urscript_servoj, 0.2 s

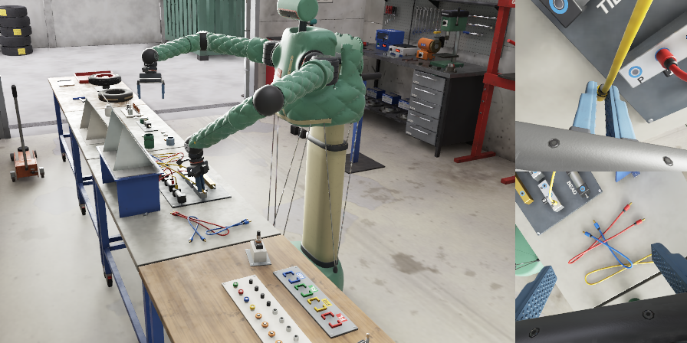R joints 94 69 -95 109 100 -71 -32, 741 -376 1191, 10 31 -95, 94 -33 -1, 110. L joints 90 38 -124 105 82 -65 16, 680 198 891, -9 13 -99, -80 -60 0, 11. Torso joints 853. Base. Camera 1396 2229 1866, -41 -83 -38, -90 43 2
servoj([1.6373, 1.1967, -1.6646, 1.9028, 1.7539, -1.2451, -0.5594]) # right
rq_move(0) # right
servoj([1.5693, 0.6659, -2.1709, 1.8387, 1.4317, -1.1409, 0.2853]) # left
rq_move(229) # left
set_torso([0.853])
set_base([0.000, 0.000, 0.0000])

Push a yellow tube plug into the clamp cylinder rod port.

servoj([1.6542, 1.1963, -1.6767, 1.9020, 1.7611, -1.2474, -0.5603]) # right
servoj([1.6351, 0.6809, -2.1466, 1.9371, 1.4886, -1.1781, 0.5135]) # left
rq_move(255) # left
set_torso([0.847])
set_base([0.000, 0.000, -0.0003])
